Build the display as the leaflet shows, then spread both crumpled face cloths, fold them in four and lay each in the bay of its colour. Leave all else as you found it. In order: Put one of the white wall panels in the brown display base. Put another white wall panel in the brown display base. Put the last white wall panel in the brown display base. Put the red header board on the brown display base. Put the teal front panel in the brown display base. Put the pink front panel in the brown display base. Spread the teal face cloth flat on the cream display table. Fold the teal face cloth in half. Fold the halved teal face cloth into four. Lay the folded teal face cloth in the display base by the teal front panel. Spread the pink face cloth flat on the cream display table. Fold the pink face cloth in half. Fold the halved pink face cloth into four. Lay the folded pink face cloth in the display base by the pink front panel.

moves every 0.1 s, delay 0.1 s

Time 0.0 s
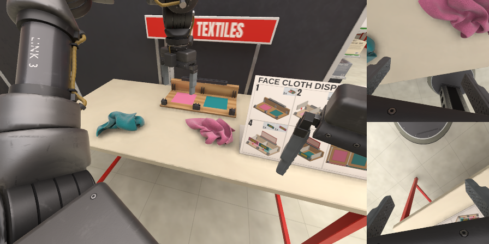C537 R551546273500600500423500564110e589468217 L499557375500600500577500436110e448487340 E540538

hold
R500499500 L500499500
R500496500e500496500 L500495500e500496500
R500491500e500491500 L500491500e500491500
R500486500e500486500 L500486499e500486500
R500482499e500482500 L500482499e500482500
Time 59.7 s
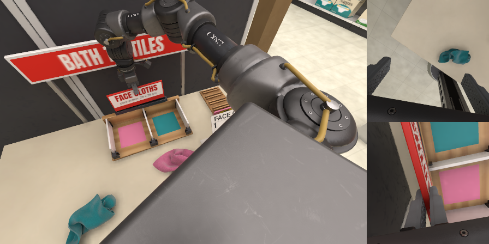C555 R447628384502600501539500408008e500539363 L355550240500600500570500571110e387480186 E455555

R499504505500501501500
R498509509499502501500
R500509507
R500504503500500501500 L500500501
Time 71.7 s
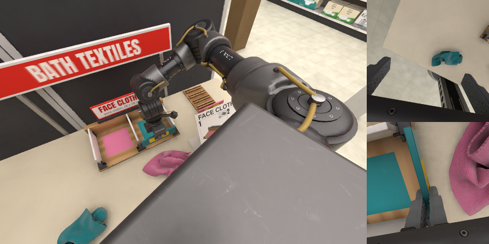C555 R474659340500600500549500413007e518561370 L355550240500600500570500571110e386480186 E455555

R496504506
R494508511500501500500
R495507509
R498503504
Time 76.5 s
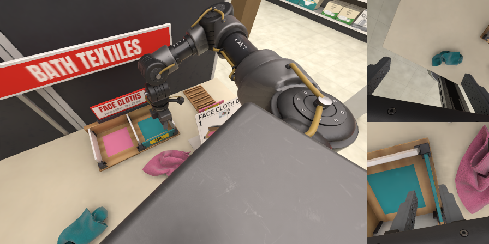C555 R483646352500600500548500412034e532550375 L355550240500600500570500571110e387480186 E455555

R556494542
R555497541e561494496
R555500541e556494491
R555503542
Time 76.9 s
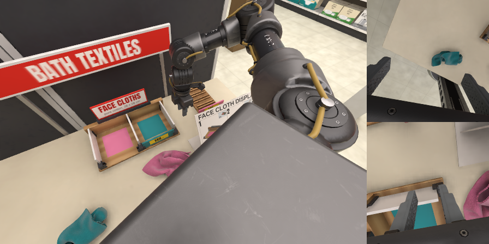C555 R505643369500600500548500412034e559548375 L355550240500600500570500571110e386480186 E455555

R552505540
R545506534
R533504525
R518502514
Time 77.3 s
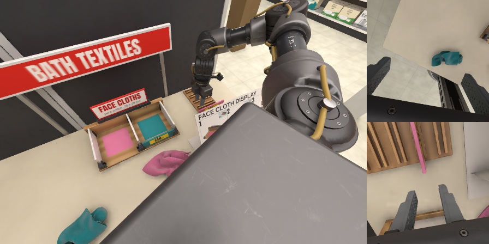C555 R526645385500600500548500412034e577548370 L355549240500600500570500571110e386480186 E455555

hold
hold
hold
R500500500
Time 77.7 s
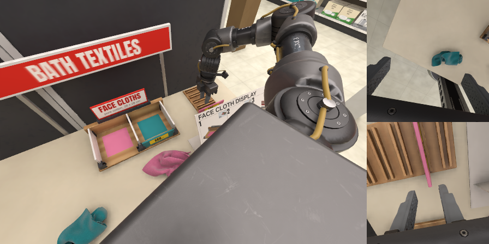C555 R530646388500600500548500412034e581548369 L355550240500600500570500571110e387480186 E455555

R505505503
R513514507
R521524511500501500500
R527530514
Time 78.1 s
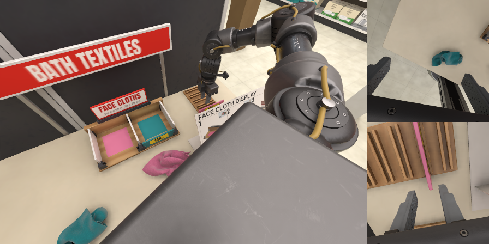C555 R532648390500600500548500412034e581549369 L355550240500600500570500571110e387480186 E455555

R527534514
R520534511
R511532506
R505528503e490509503
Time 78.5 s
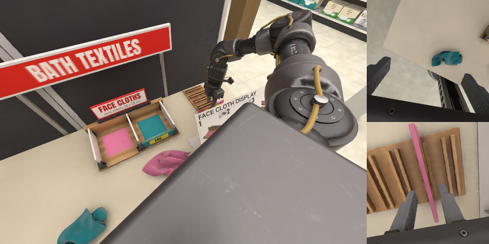C555 R542661395500600500547500412034e582554368 L355549240500600500570500571110e386480186 E455555

R502521501
R500510500
R500503499
hold
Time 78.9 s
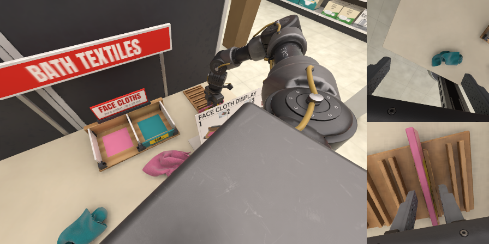C555 R543670396500600500548500412034e579558369 L355550240500600500570500571110e387480186 E455555

hold
R500499500500500500466
hold
hold
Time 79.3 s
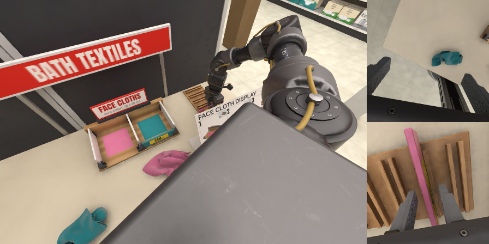C555 R543670395500600500547500412034e579558369 L355550240500600500570500571110e386480186 E455555

hold
hold
R500500500
hold
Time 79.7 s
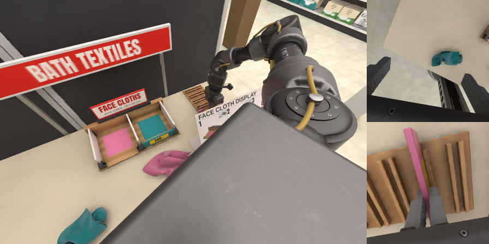C555 R543670395500600500547500412007e579558369 L355550240500600500570500571110e387480186 E455555

hold
R500486500
R499471499
R495457496
R488453491
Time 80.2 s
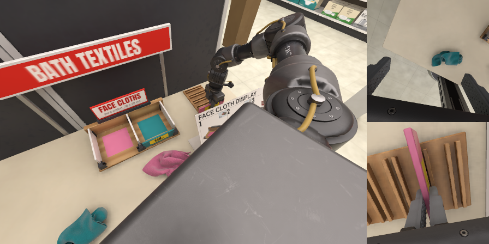C555 R543665395500600500547500412007e582555368 L355550240500600500570500571110e387480186 E455555

R473459482
R460472472500500499500
R449486465e469494513
R445495462e461496514
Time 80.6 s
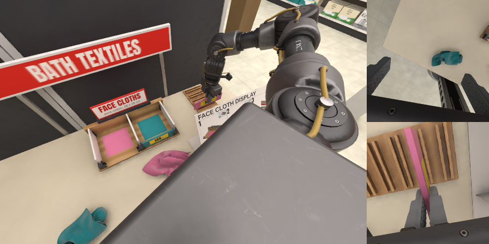C555 R536650391500600501547501412007e582550368 L355550240500600500570500571110e386480186 E455555

R445499461e454500514
R445500461e448503513
R445500461e445503510
R445500461e442503507
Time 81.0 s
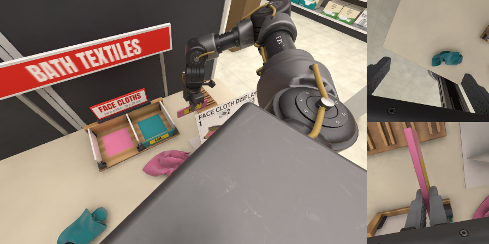C555 R512647373501600501547500412007e564549374 L355549240500600500570500571110e387480186 E455555

R444499461e438504503
R444500460e435504499
R445499461500499500500
R444499461
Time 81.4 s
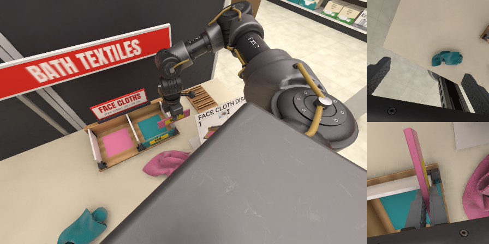C555 R489648357501600501547500412007e539551375 L355550240500600500570500571110e386480186 E455555

R445499462
R446500462
R444500461e438503476
R445500461e440500472
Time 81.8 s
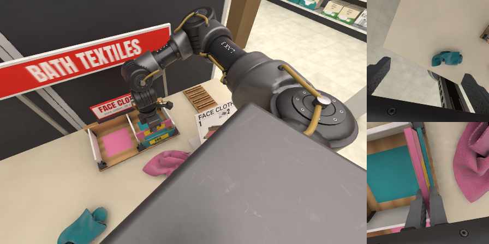C555 R467648342501600500548500412007e513553370 L355550240500600500570500571110e387480186 E455555

R445499461
R447501463
R452508466
R460518472
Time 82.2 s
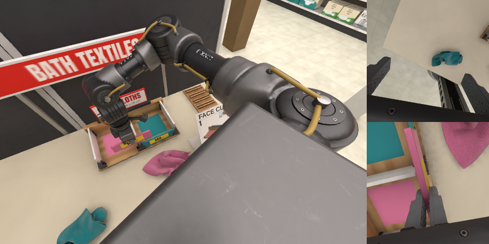C555 R445647326501600500548500412007e490553357 L355549240500600500570500571110e387480186 E455555

R473525481
R485527490500499501500
R495519496
hold
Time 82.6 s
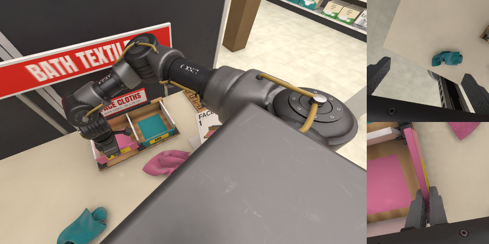C555 R433654318501600500548500412007e478561346 L355549240500600500570500571110e387480186 E455555

R501500501
hold
hold
R496505507
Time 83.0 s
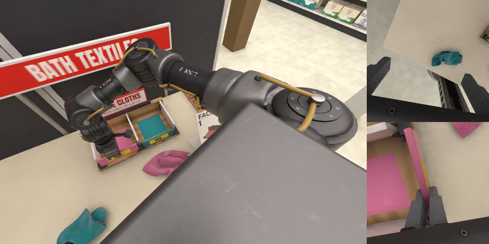C555 R432658317500600500549500413007e478562345 L355549240500600500570500571110e387480186 E455555

R494509512
R495508510
R498502504500501501500
hold
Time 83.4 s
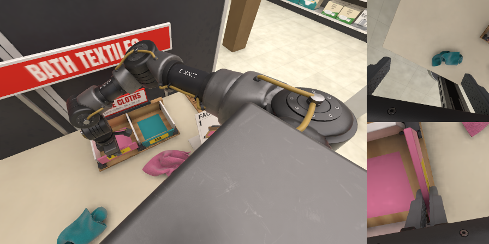C555 R430660320501600500549500413007e478564345 L355549240500600500570500571110e387480186 E455555

hold
hold
R500502500
R500504500
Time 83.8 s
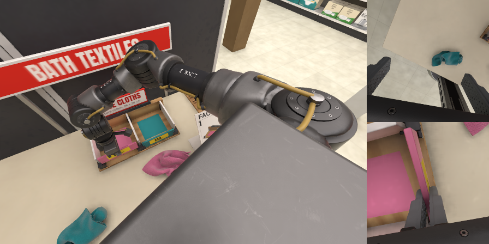C555 R430660321500600500548500412007e478564345 L355549240500600500570500571110e387480186 E455555

R500506500
R500506500
R501506500e499501498
R500505501
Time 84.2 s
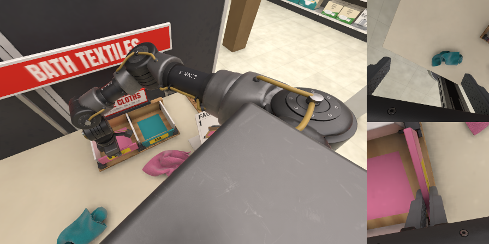C555 R430662320500600500548500412007e478565345 L355549240500600500570500571110e387480186 E455555

R500505500
R500506500
R500506500
R500506500
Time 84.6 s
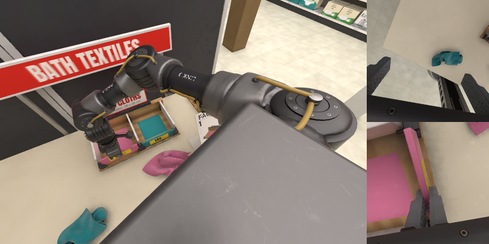C555 R430665321500600500548500412007e478567344 L355550240500600500570500571110e387480186 E455555

R500506500
R500506500
R500506500
R500506500
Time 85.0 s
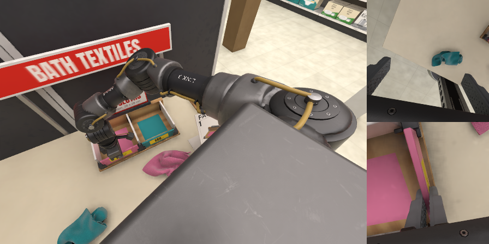C555 R430668321500600500548500412007e478568343 L355550240500600500570500571110e387480186 E455555

R500505500
R500500500
hold
hold
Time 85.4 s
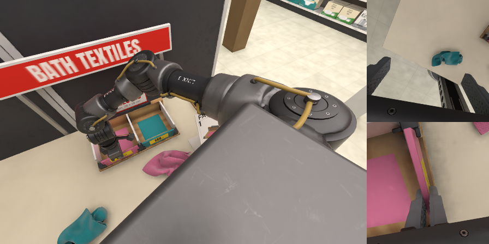C555 R430669321500600500548500412007e477569343 L355550240500600500570500571110e386480186 E455555

hold
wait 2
R500500500500500500527
hold
hold
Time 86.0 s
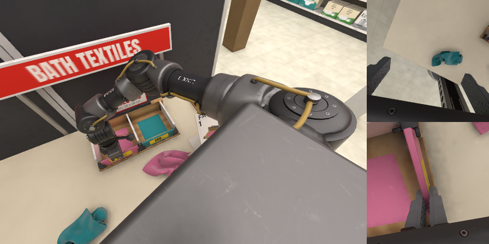C555 R430669321500600500548500412007e478569343 L355550240500600500570500571110e387480186 E455555

hold
hold
hold
R500499500
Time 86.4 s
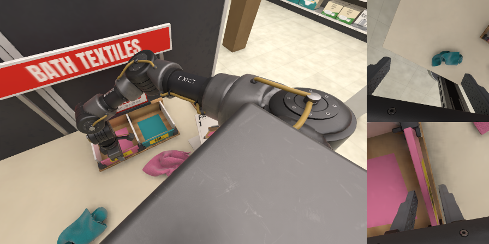C555 R430669321500600500548500412034e478569343 L355550240500600500570500571110e387480186 E455555

R500488500
R500472500
R502454502500499500500
R507444503500498500500e507460516
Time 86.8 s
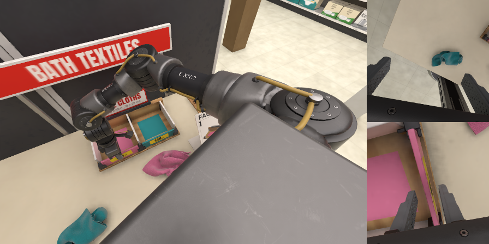C555 R430664320500600500548500412034e478566344 L355550240500600500570500571110e387480186 E455555

R518443507500496500500e513449520
R531448511500493499503e522451525
R544456517500489499500e534452529
R553462521499487499505e542456529
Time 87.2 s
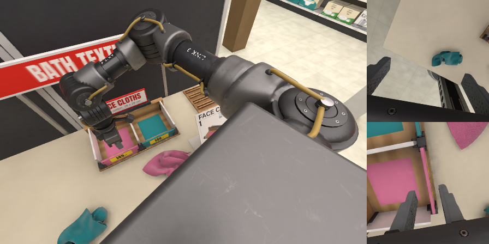C555 R436642323499600501553501415034e484548352 L355550240500600500570500571110e387480186 E455555

R559465523499486499500e550460529
R560467522499486499500e555468527
R559467521500486499500
R558466522500486499504
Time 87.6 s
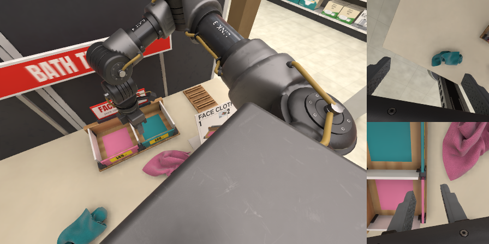C555 R458627331499600500568501427039e503532364 L355550240500600500570500571110e387480186 E455555

R559466522500485499500
R559466522499485499500e570473510
R559466522499486499500e572473504
R559467522500486499503e574471497
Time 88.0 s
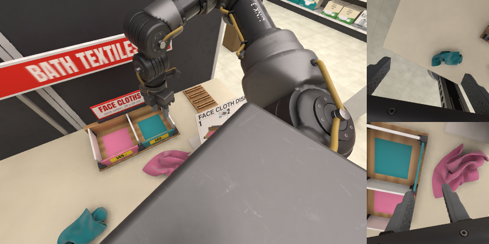C555 R484612341499600500583501444043e529522371 L355550240500600500570500571110e387480186 E455555

R550472518500488499500e563478493
R538478513500491499500e550488493
R522487508500494499500e529496496
R509496504e511499498
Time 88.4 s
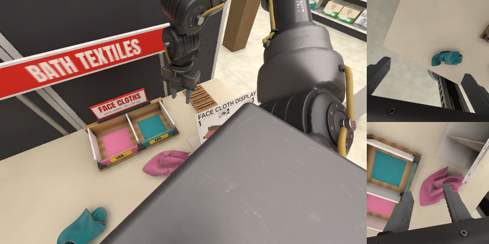C555 R501602348499600500590501456046e555513369 L355549240500600500570500571110e386480186 E455555

R501500501
hold
hold
B500500499
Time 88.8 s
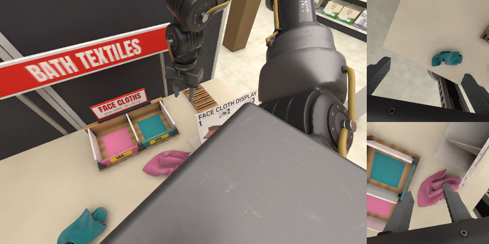C555 R504601349500600500591500458046e558513368 L355550240500600500570500571110e387480186 E455555

B500500494
B500500486
B500500477
R501500501 B500500468
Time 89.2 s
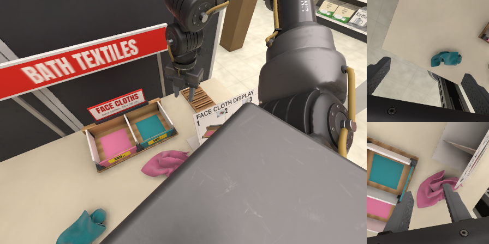C555 R504600349500600500591500458046e557513369 L355549240500600500570500571110e387480185 E455555

L501500502 B500500460
B500500452
B500500446
R501500500 L501499501 B500500440
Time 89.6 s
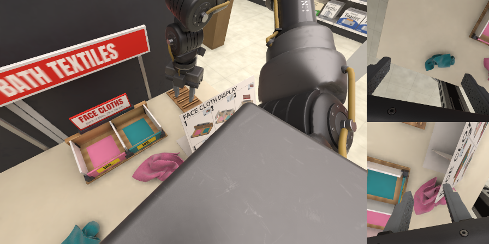C555 R504600349500600500591500458046e555513369 L355550240500600500570500571110e387480184 E455555

R501500500500501500500 B500500434
B500500429
B500500424
R501500500 B500500419
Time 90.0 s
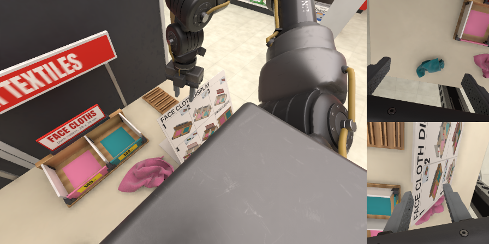C555 R504600349500600500590500457046e554513370 L355550241500600500570500571110e388480183 E455555

L501499501 B500500418
B500500414
B500500414
B500500412
